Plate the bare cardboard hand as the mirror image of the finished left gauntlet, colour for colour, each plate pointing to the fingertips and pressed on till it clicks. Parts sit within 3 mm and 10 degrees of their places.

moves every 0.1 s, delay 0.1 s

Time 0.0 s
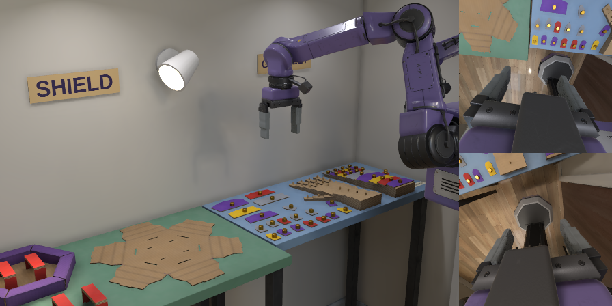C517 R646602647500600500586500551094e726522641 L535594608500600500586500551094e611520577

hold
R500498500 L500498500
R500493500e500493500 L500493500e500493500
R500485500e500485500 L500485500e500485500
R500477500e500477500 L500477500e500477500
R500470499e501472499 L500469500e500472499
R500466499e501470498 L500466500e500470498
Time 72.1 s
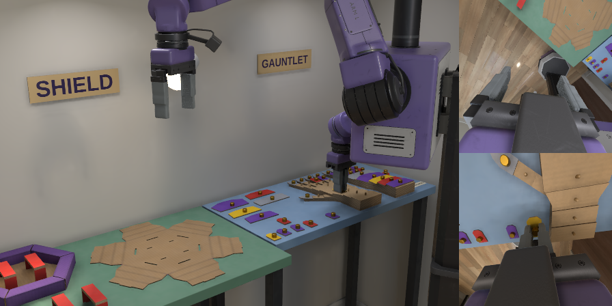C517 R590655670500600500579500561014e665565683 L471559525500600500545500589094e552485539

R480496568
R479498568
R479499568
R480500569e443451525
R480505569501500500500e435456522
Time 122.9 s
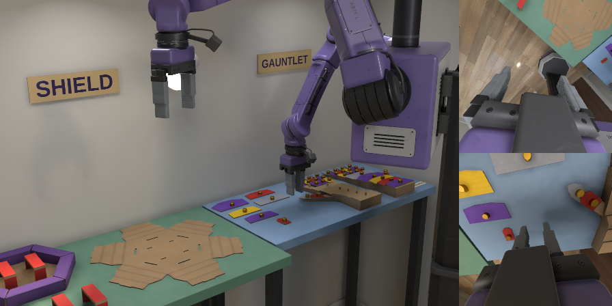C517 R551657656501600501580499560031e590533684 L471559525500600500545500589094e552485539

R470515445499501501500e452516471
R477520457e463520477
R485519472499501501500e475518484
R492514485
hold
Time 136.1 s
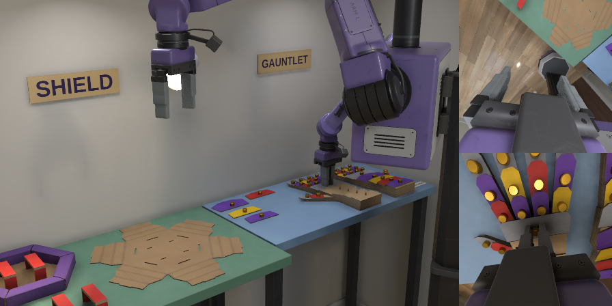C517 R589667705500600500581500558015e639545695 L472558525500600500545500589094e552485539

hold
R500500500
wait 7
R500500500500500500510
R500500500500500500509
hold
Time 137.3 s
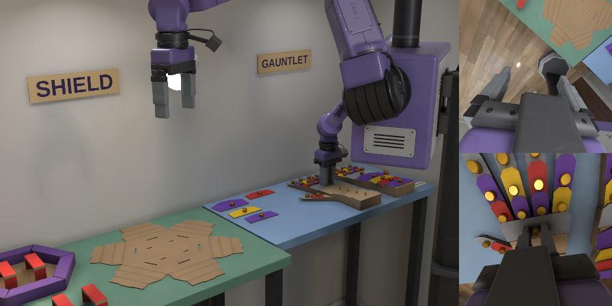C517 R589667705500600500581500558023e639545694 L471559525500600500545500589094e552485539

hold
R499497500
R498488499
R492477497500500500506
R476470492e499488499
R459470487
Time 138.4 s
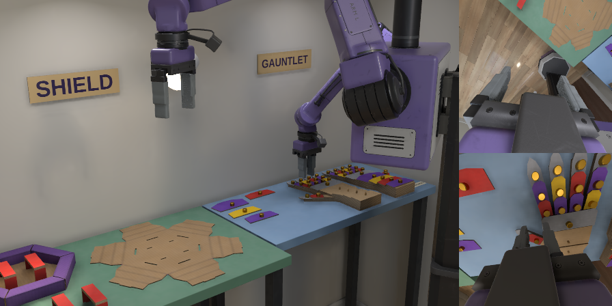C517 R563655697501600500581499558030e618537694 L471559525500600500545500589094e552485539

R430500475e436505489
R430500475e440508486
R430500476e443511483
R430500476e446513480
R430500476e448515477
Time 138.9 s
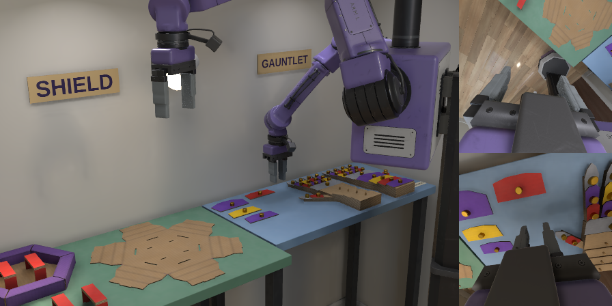C517 R539655688501600500581499558030e599539690 L471559525500600500545500589094e552485539

R430500476e449520474
R430502477
R432508478
R436515479
R450522483
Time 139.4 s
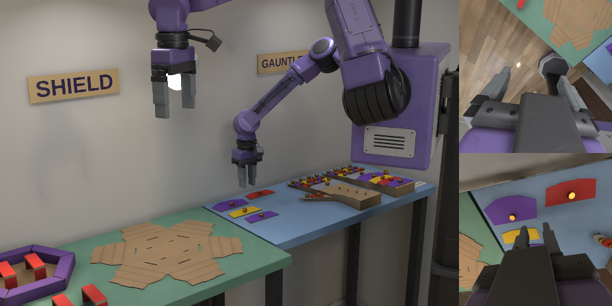C517 R510657677501600500581499558030e575550676 L471559525500600500545500589094e552485539

R466525488
R482519494
hold
hold
hold
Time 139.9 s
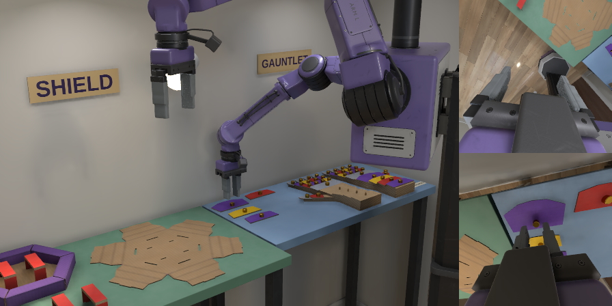C517 R502664674501600500581500558030e569560668 L471559525500600500545500589094e552485539

hold
R500502501
R500513501
R501524501
R501525501
R501517501
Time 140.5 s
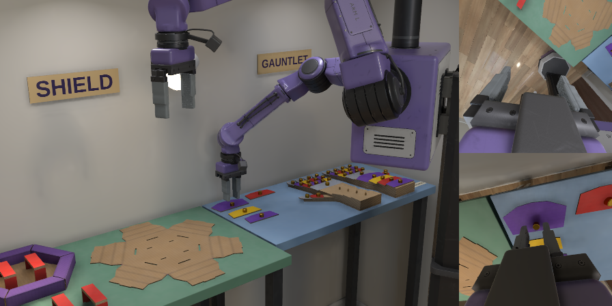C517 R502668674500600500581500558030e568564666 L471559525500600500545500589094e552485539

R500508500
hold
hold
R500500500500500500480
hold
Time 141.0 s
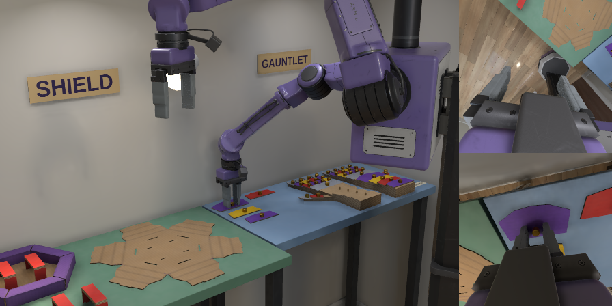C517 R502671674500600500581500558027e568566665 L471559525500600500545500589094e552485539

hold
hold
R500498500
R501487500500500500506
R504474501e508475515
R517459504e516456527
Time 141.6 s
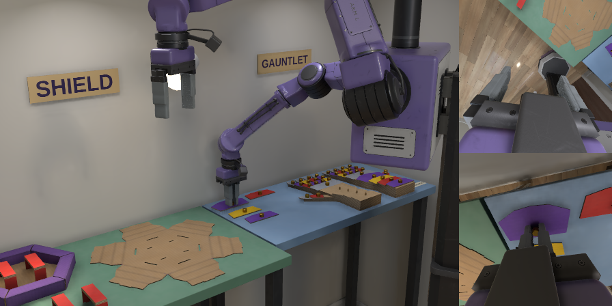C517 R502669674500600500581500558014e569563667 L471559525500600500545500589094e552485539

R532452506e528445536 Le500499500
R551458509e539443539
R564469510e548449538
R573483511e551460534
R577491512e553468530
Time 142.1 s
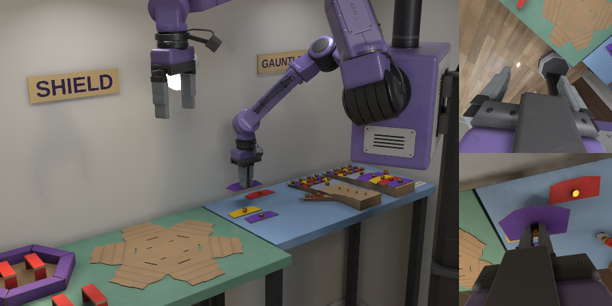C517 R520654678499600501581500558014e582543681 L471559525500600500545500589094e552485539

R578497512e554475526
R579499512e555479522
R579501511e557484519
R579501511e563488517
R579501512e567492514
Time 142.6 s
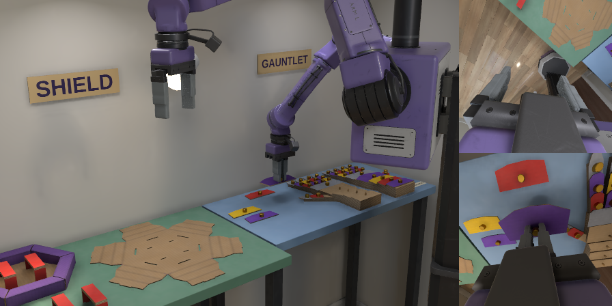C517 R549653684500600500581500558014e604534691 L471559525500600500545500589094e552485539

R579500512e572496510
R579501512e576499505
R578501512e577501499
R578504510
R575508509
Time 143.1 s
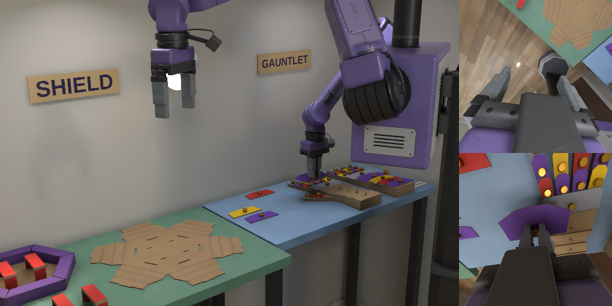C517 R579653691499600500581501558014e633533693 L471559525500600500545500589094e552485539

R563513507e523486492
R549516506e503487496
R530513505
hold
hold
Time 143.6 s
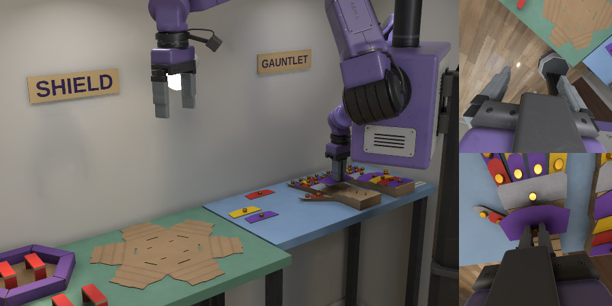C517 R597658693500600500581500558014e638529692 L471559525500600500545500589094e552485539

R503501500
hold
hold
R499508500
R498517501
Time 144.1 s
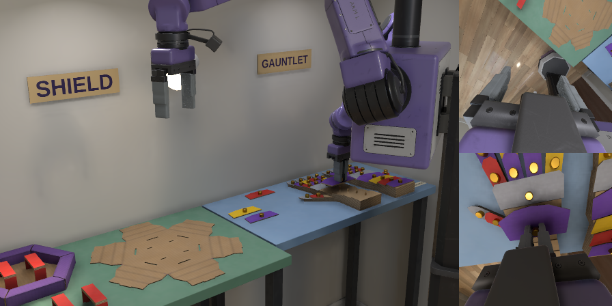C517 R597658693500600500581500558014e638530692 L471559525500600500545500589094e552485539

R498520501
R499519501
R500514500
R500511500
R500510500
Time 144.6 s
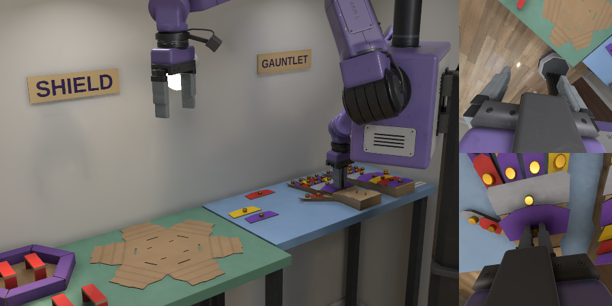C517 R597665693500600500581500558015e640538693 L471559525500600500545500589094e552485539

R500510500e508516500
R500510500e508514500
Re507512500
R500505500
R500502500
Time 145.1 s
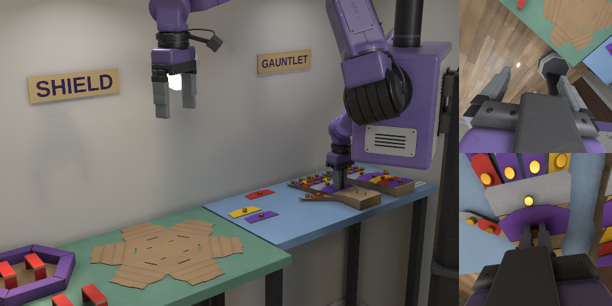C517 R597666693500600500581499558015e641540693 L472559524500600500545500589094e552485539

R500501500
hold
hold
hold
hold
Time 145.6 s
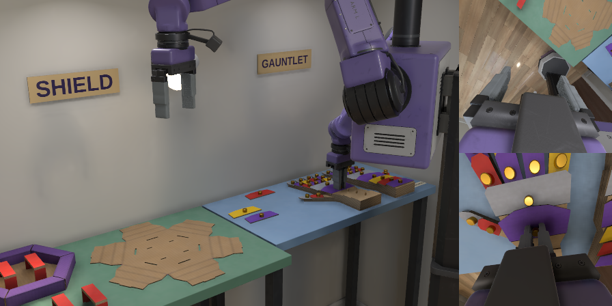C517 R597666693500600500581500558015e641539693 L472559525500600500545500589094e552485539

hold
R500500500
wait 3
R500500500500500500510
R500500500500500500509
hold
hold
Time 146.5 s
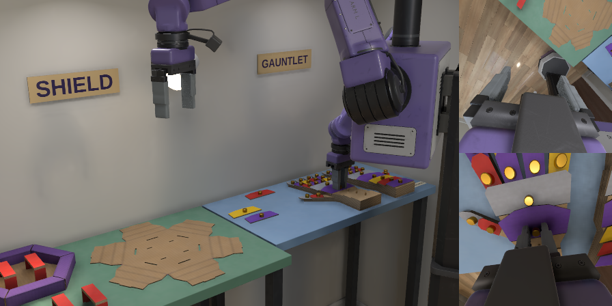C517 R597666693500600500581500558024e641539693 L471559525500600500545500589094e552485539

R499496500
R497485499
R490474496500500500506
R474467490
R457468484e483485500
R444476479
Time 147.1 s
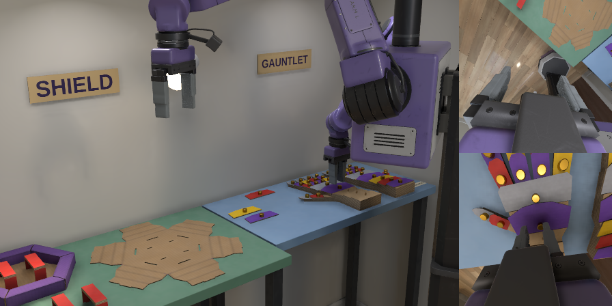C517 R591657691500600500581500558030e636531693 L472559525500600500545500589094e552484539

R437486477500500500500
R433494476
R431498475
R429499473
R429500472e434504491
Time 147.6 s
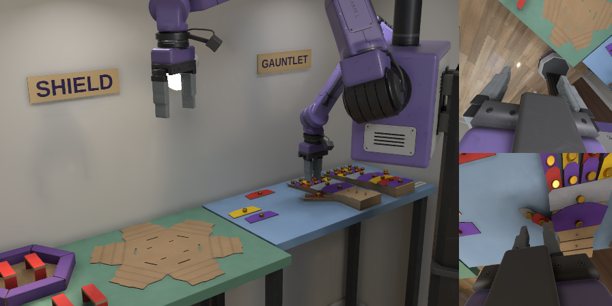C517 R566653682501600501581499558030e616532693 L471559525500600500545500589094e552484539

R429500472e437507487
R430500473e441510484
R430500474e444510481
R430501474e446513478
R430501473e449516476
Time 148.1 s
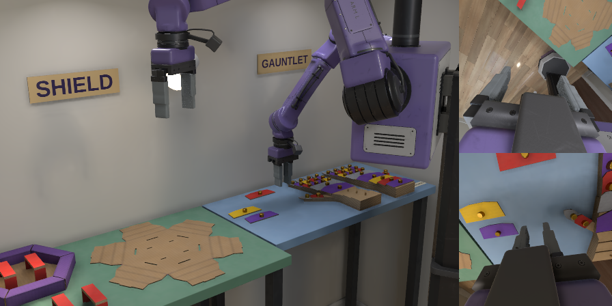C517 R540653671501600500581499558030e592535686 L471559525500600500545500589094e552485539

R431505474
R433513475
R441522478
R456528483
R472527490
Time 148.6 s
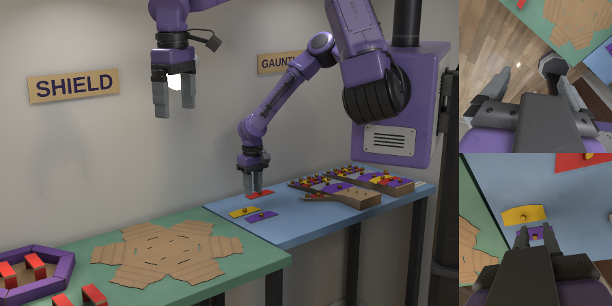C517 R516659661501600500581499558030e574546674 L471559525500600500545500589094e552485539

R486519496
R494510499
hold
hold
hold
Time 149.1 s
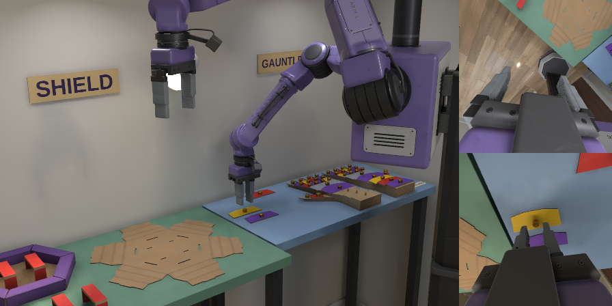C517 R512664660500600500581500558030e571550671 L471559525500600500545500589094e552485539

R499514501
R499526501e498524496
R500527501e498525496
R500518501e499515497
hold
hold
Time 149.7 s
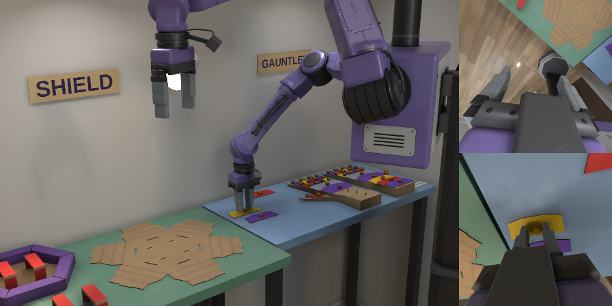C517 R512671660500600500581500558030e571557670 L471559525500600500545500589094e552485539

hold
R500500500500500500480
hold
hold
hold
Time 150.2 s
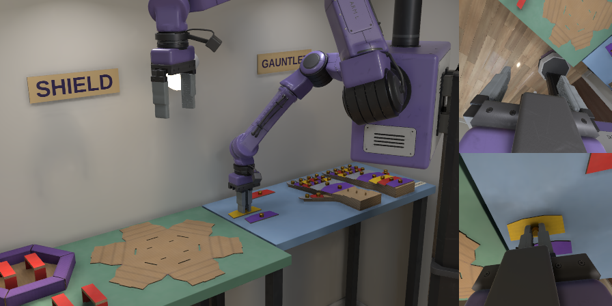C517 R512671660500600500581500558014e570557670 L471559525500600500545500589094e552485539

R500498500
R501488500
R504474501
R515460504
R530454508e526455524
R547458512e537454529
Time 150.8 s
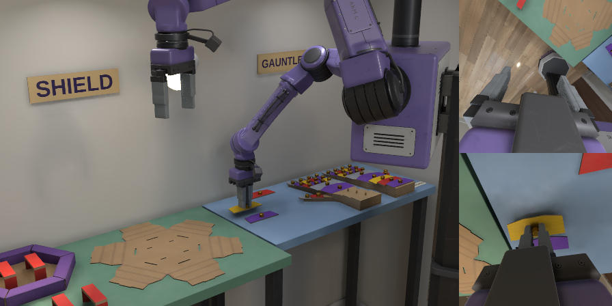C517 R514663661500600500581500558014e573547674 L471559525500600500545500589094e552485539

R560469515e544460530
R569481516e548466528
R573491517e550475526
R574497517e550482523
R574500517e553485521
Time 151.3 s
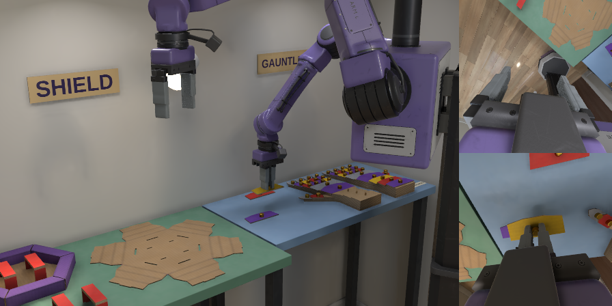C517 R537653668499600500581500558014e591534685 L471559525500600500545500589094e552485539

R575500517e557488519
R575500517e560491516
R575500517e565494513
R575500517e570497509
R574501517e571498504
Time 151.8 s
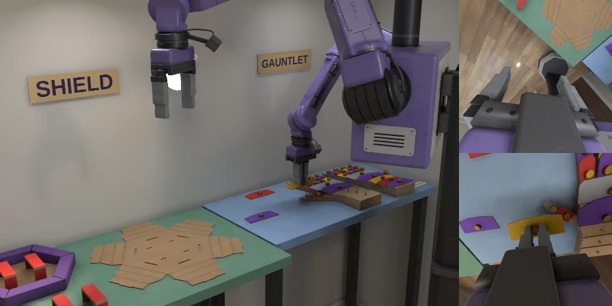C517 R565653676499600500581500558014e615530692 L471559525500600500545500589094e552485539

R574501516
R574503515
R572505515
R561509513
R548512511
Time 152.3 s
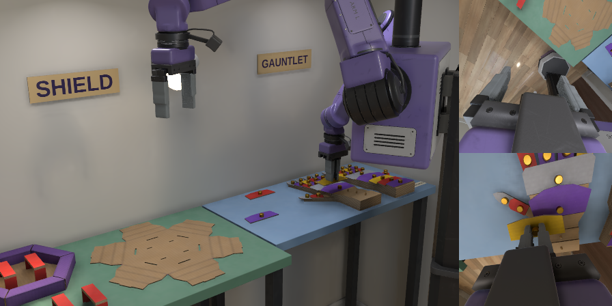C517 R593654683499600500581501558014e635526691 L472558525500600500545500589094e552485539

R530510507
hold
hold
hold
hold
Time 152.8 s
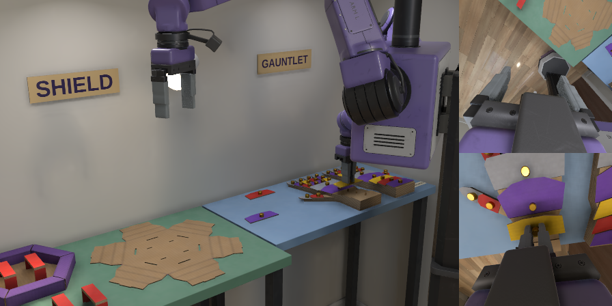C517 R603657685500600500581500558014e637525691 L471559525500600500545500589094e552485539

hold
R500509501
R499517502
R500521502
R500518502
R500514500e511520503
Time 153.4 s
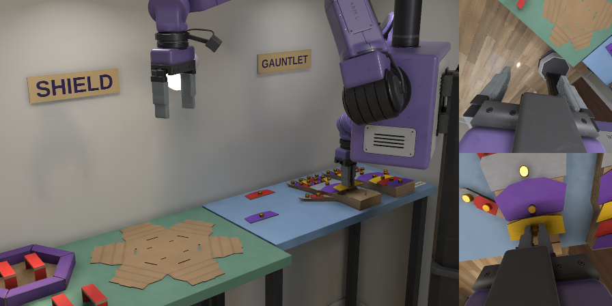C517 R603661686500600500581500558014e639531692 L471559525500600500545500589094e552485539

R500511500
R500510500
R500510500
R500511500
R500509500
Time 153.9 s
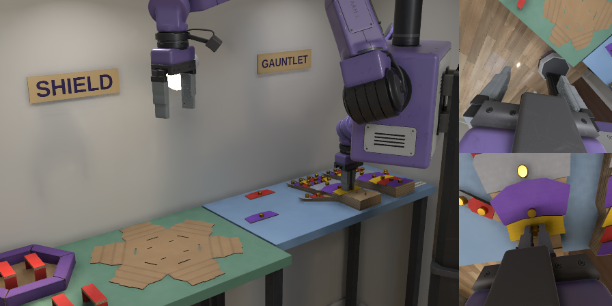C517 R603665686500600500581500558015e641536693 L472559524500600500545500589094e552484539

R500505500
R500501500
hold
hold
hold
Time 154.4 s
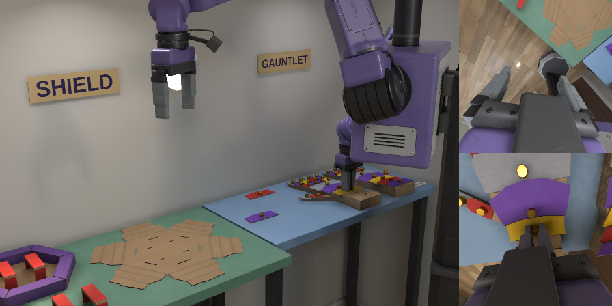C517 R603665686500600500581500558014e641535693 L471559525500600500545500589094e552484539

hold
hold
hold
R500500500
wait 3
R500500500500500500510
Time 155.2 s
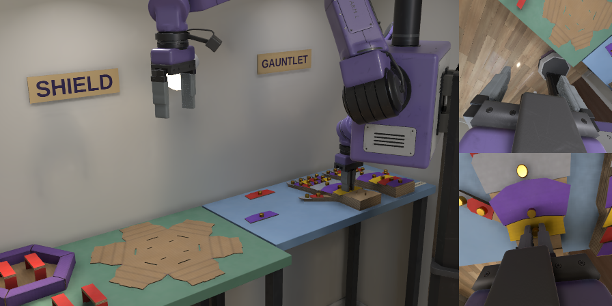C517 R603665686500600500581500558014e641535693 L471559525500600500545500589094e552484539

R500500500500500500509
hold
hold
R499496501
R497485501
R489475502500500500507
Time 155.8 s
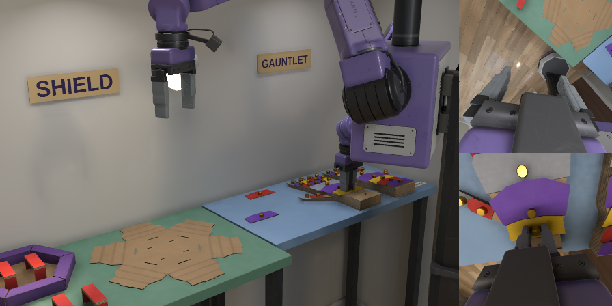C517 R602664686500600500581500558023e640534693 L471559525500600500545500589094e552484539

R473469506
R456472509e484487499
R443479512e485504504
R436488514e479514507
R434494514e467516508
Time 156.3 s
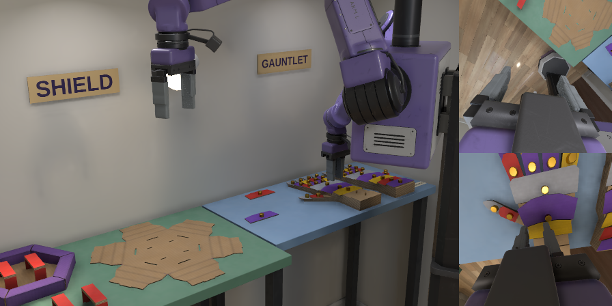C517 R587654689500600500581499558030e633529693 L471559525500600500545500589094e552484539

R432498515e454512506
R431499514e447510503
R430499513e445511500
R430499512e446513497
R430500513e448514494
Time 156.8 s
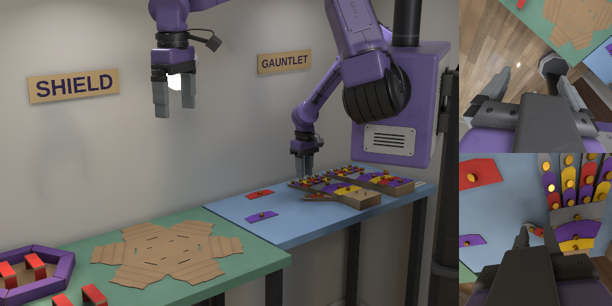C517 R560653694501600500581499558030e614534693 L471559525500600500545500589094e552484539

R431502513e448517491
R432506514e450523489
R434514513e450531486
R442522512
R457528508
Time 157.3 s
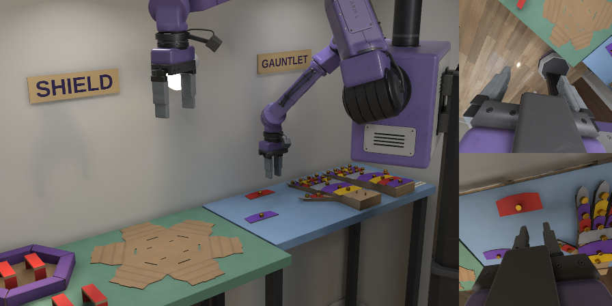C517 R535657699501600500581499558030e594544688 L471559525500600500545500589094e552485539

R473527505
R486519503
hold
hold
hold
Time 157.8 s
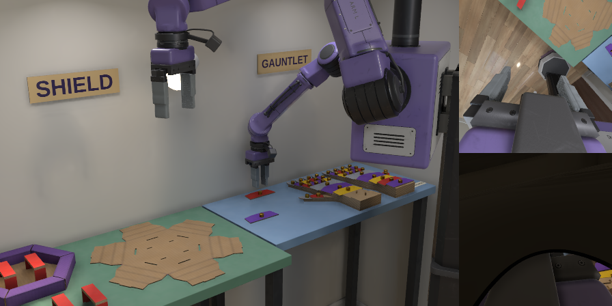C517 R528664699501600500581500558030e587552685 L471559525500600500545500589094e552485539

hold
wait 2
R501513501
R500525502
R500527501
R499518501
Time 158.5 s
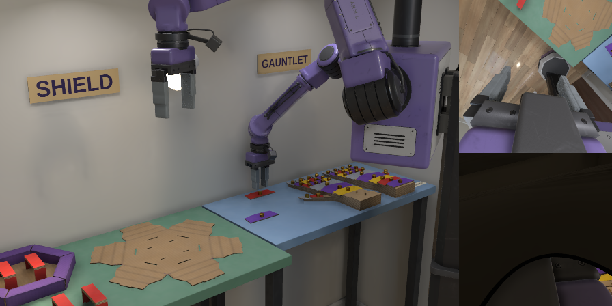C517 R528668700500600500581500558030e585556683 L472559525500600500545500589094e552485539

hold
R500502500
hold
R501500500500500500480
hold
